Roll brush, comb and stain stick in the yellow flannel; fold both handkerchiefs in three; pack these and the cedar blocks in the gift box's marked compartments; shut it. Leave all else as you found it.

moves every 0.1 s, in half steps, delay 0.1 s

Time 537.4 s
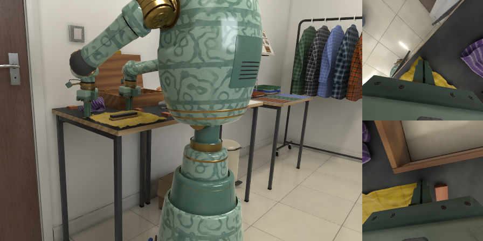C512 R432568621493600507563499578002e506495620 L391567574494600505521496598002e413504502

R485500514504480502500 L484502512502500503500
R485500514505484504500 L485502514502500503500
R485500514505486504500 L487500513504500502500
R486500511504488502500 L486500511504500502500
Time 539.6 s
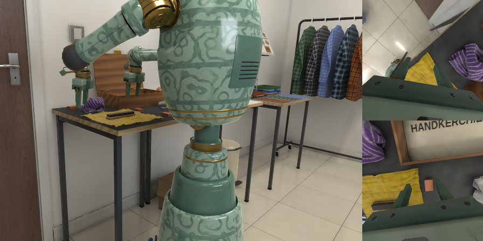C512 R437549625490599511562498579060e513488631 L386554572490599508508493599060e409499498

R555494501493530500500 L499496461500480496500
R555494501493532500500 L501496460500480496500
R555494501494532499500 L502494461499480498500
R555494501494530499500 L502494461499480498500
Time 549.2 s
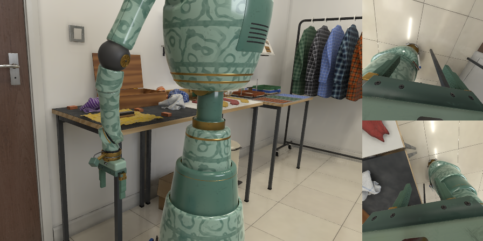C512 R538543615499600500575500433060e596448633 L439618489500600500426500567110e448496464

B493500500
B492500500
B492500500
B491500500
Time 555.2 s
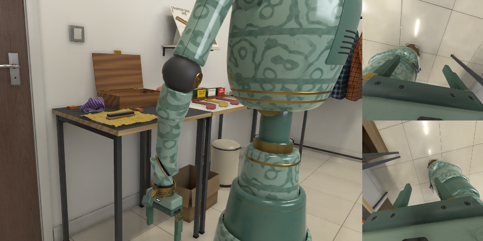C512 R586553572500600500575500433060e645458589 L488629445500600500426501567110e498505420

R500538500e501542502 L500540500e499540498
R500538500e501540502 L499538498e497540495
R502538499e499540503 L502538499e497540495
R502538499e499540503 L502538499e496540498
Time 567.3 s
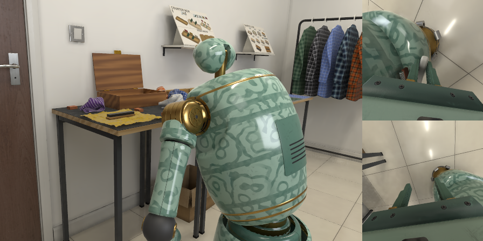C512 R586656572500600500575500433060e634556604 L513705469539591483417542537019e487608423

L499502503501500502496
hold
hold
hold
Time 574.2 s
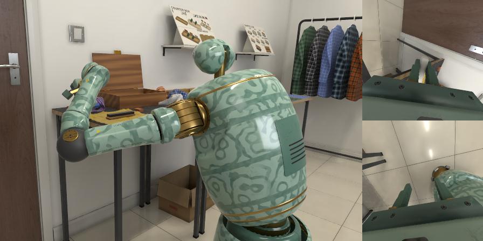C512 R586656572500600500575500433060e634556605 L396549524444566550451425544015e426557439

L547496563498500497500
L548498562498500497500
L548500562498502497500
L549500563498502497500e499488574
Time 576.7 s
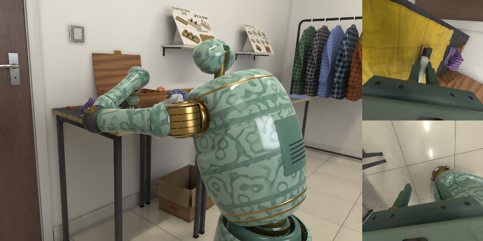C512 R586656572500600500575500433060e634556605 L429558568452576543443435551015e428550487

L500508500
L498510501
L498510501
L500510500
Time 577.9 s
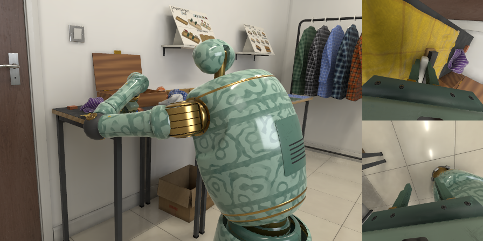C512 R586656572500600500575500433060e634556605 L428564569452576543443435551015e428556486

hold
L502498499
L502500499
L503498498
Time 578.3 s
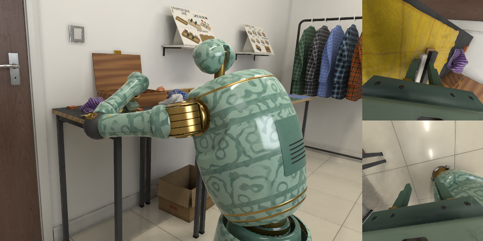C512 R586656572500600500575500433060e634556605 L428564569452576543443435551026e428556486

L504496495
L504492495
L506488494
L509484492
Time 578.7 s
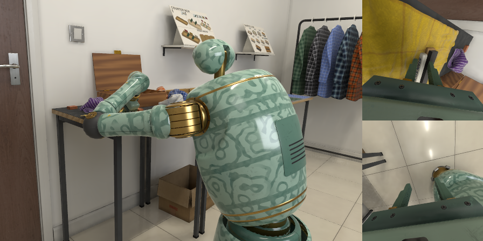C512 R586656572500600500575500433060e634556605 L429563568452576543443435551026e428555486

L510482489
L511474488
L513462487
L516452485
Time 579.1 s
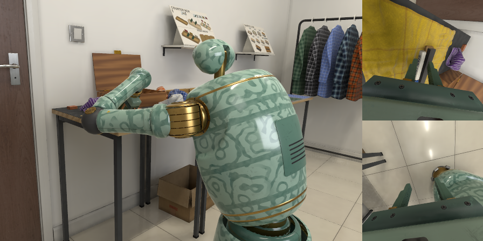C512 R586656572500600500575500433060e634556605 L431558566452576543443435551026e427551486

L518448484
L511464488
L504488495499500498500
L500498500
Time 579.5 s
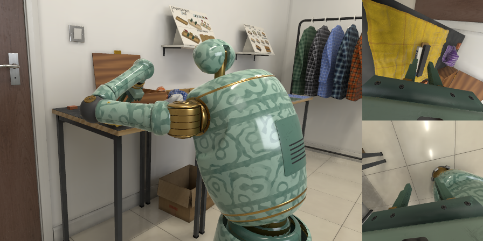C512 R586656572500600500575500433060e634556605 L434550563452576543443435551026e426541485

hold
hold
hold
L485496484502500503540
L467490466503500505540e489516464
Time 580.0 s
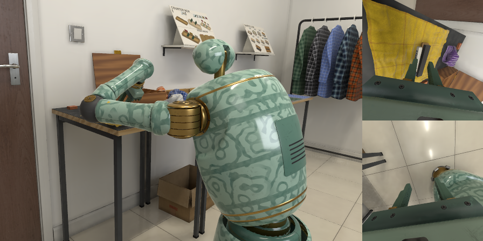C512 R586656572500600500575500433060e634556605 L434550563452577543443436551026e426541485

L450484447506500506540e485524443
L438482435507500507540e484528425
L433486427507500507536e487530419
L433492424506500506500e492534413
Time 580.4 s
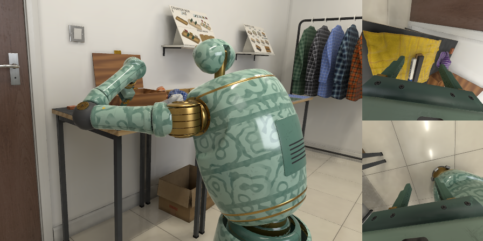C512 R586656572500600500575500433060e634556605 L424547553449573546446431549104e423545473

L434498421503498505500e499534416
L436500420503498505500
L437504422503500505500
L438506421503500505500
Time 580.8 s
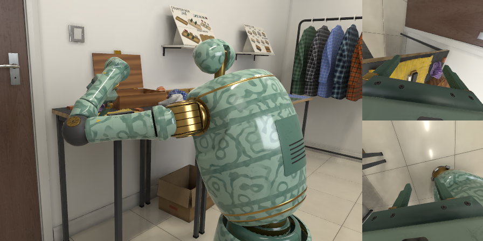C512 R586656572500600500575500433060e634556605 L409546535446569548449427546110e423553454

L442514419505500504500
L447524420505500504500
L457544423499500503500e540518406
L470560429494500499500e544508408
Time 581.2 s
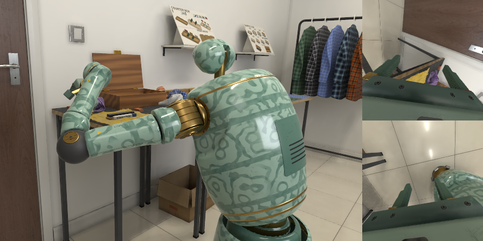C512 R586656572499600500575500433060e634556605 L396550518444565551451424544110e429558432

L488576439492502495500e546496415
L503588448490502495500e543488426
L511596458489504493500e539494442
L517598463489504493500e538520462
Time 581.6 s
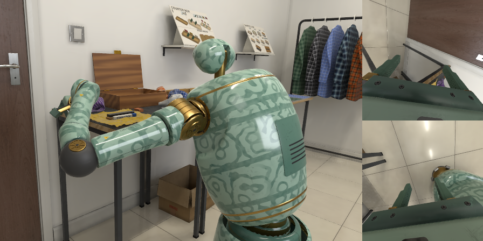C512 R586656572500600500575500433060e634556605 L393566504446569548451428548110e439558413

L520598464489502493500e537550477
L523598465489502493500e541564483
L529600467489502493500e545564486
L536594470489504493500e546554487
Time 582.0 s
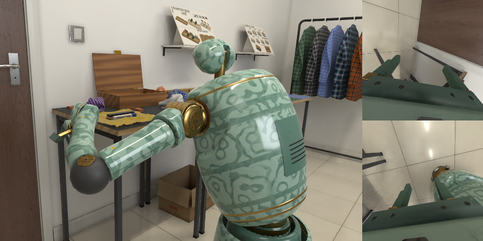C512 R586656572500600500575500433060e634556605 L397587497451575544449434555110e448567407

L542592473483510492500e537536488
L549592476479514489500e528520487
L555590479476516489500e520512490
L558584480477518491500e517510494
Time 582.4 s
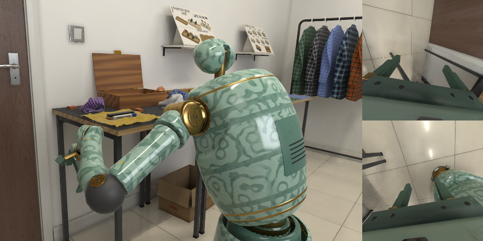C512 R586656572500600500575500433060e634556605 L406608491459583538449445566110e457576405

L563582479477518491500e516510495
L564584481479516489500e513512499
L563582484479516489500e514520503
L562582482477516491500e514526508
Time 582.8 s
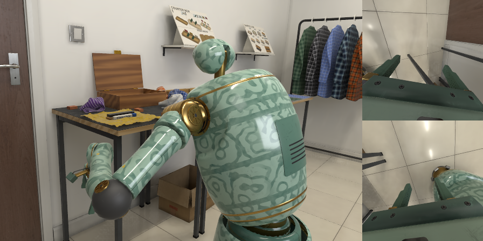C512 R586656572500600500575500433060e634556605 L419628487470591528455461581110e460579403

L565580483477516491500e516528511
L568576483479516489500e517530513
L572572487481518488500e520534516
L578568489482518486500e521534515
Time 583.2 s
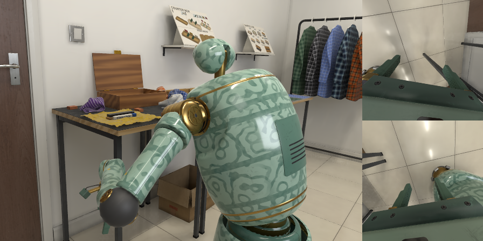C512 R586656572500600500575500433060e634556605 L433646483480597515464478591110e464585406

L586558493489518479500e521526511
L591552497496516472500
L596546499499514468500
L600538501499516468500
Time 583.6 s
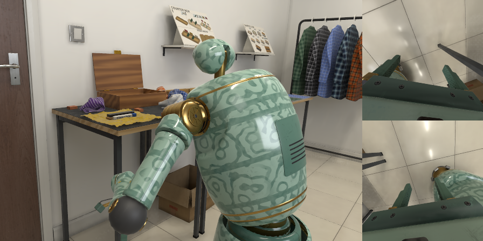C512 R586656572500600500575500433060e634556605 L452660482497600508475491596110e469591408

L602534504499516468500
L601534503499516468500e527526513
L601534503500516467500
L599532504500514467500
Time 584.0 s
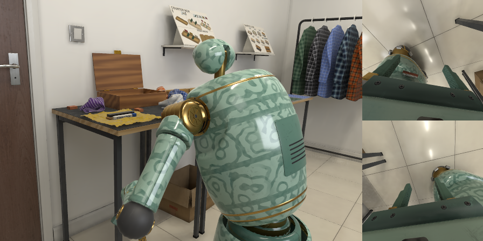C512 R586656572500600500575500433060e634556605 L474668483522597506485497599110e474596410

L589528503500514469500
L581526501500516469500
L580528499499514472500
L577530501500508477500e534526521
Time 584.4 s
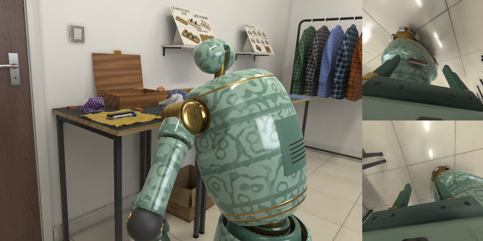C512 R586656572500600500575500433060e634556605 L494675483545589502497500600110e478601415

L570532503500504481500
L562534501500502486500
L547528499501500490500
L532520499500500493500
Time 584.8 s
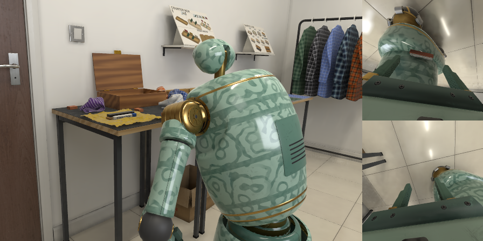C512 R586656572500600500575500433060e634556605 L510683484558581499502500600110e486607419

L516510499500500496500
L504502500
hold
L500500500
L502502499
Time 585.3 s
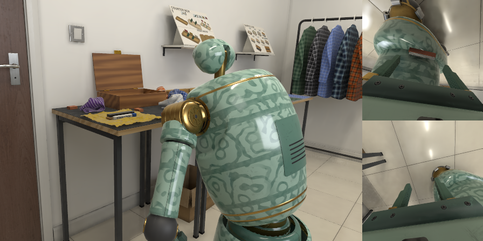C512 R586656572500600500575500433060e634556605 L515686484562579499501500600110e488608421

L507510500
L516518499
L519522500
L519522500
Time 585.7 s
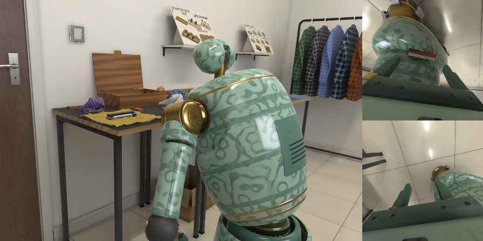C512 R586656572500600500575500433060e634556605 L516688484562579499501500600110e489609422

L518522498
L518520498
L511512498
L503504501
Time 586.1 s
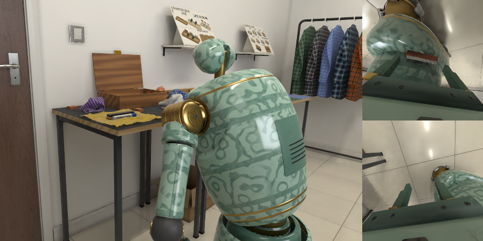C512 R586656572500600500575500433060e634556605 L520693484562579499501500600110e492610424

hold
hold
L502500499500500504500
L504504500501500509500
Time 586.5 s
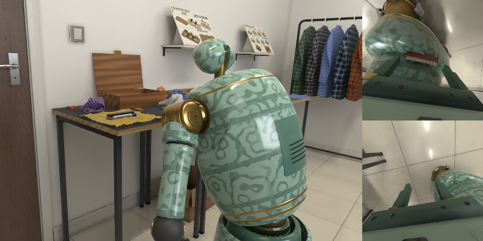C512 R586656572500600500575500433060e634556605 L521694484561579499501500600110e493610424

L506506498500500514500
L506508498499500517500
L507508500500500519500
L507508500503500519500
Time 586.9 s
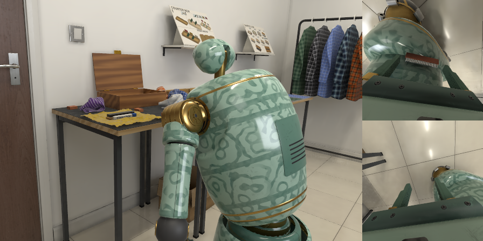C512 R586656572500600500575500433060e634556605 L522695484552585499501500600110e496610423

L506510498502500518500
L508510497499502517500
L509512499500502512500
L511516498502500506500e519502504
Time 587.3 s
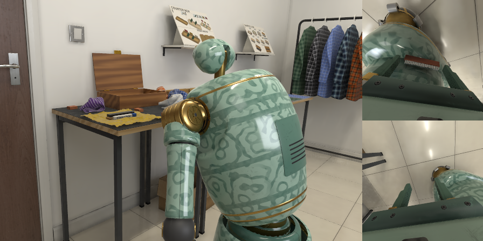C512 R586656572500600500575500433060e634556605 L524698484540591499502500600110e500610422

L509516499
L507514500
L504508500
L502504499
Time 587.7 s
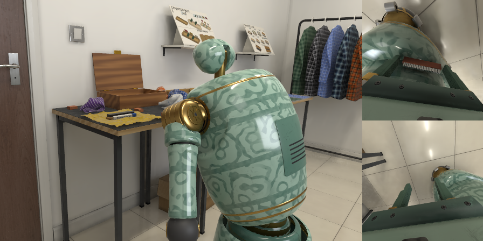C512 R586656572500600500575500433060e634556605 L525701483539592499502500600110e503610423

hold
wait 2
L500500500500500500497
hold
L500500500500500500497
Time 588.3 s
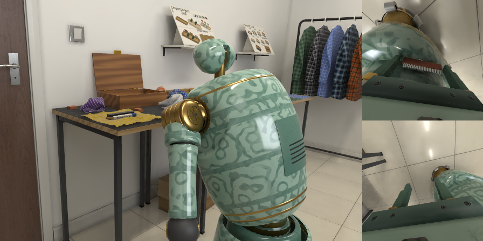C512 R586656572500600500575500433060e634556605 L525701483539592499502500600109e503610423

L500498500500500500497
L500498500500500500497
L500500500500500500497
L500500500500500500497
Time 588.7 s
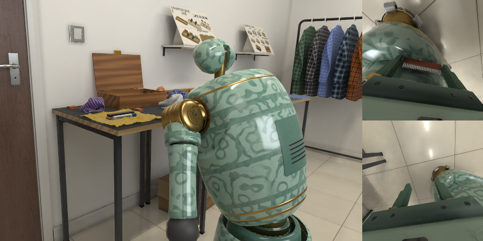C512 R586656572500600500575500433060e634556605 L525701483539592499502500600103e503610423

L500500500500500500497
L502500499500500500497
hold
L502500499500500500497
L500500500500500500497
L500500500500500500497
L500500500500500500497
L500500500500500500497
L498496501500500500495
L496490500
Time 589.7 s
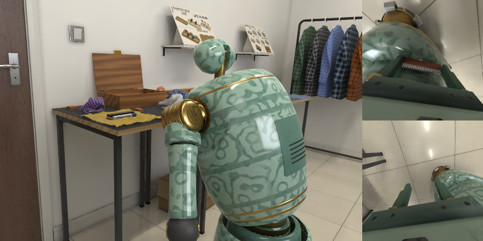C512 R586656572500600500575500433060e634556605 L526701483539592499502500600099e503610423

L496486500
L494484499
L494484499
L494484499
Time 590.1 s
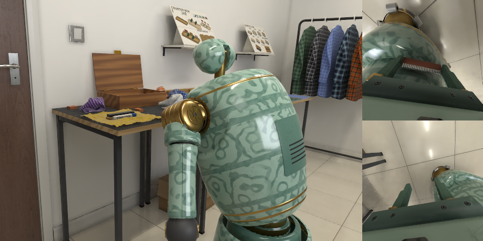C512 R586656572500600500575500433060e634556605 L524698483539592499502500600099e502610422

L496488500
hold
hold
L493488500
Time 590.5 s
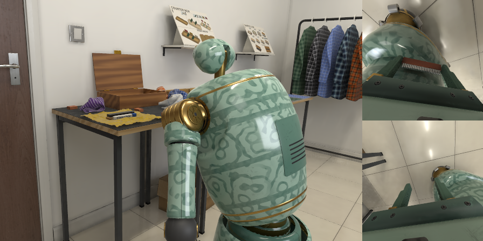C512 R586656572500600500575500433060e634556605 L524697483539592499502500600099e502609421

L484476501
L477466500
L471460502500502500500
L469464503500510507500
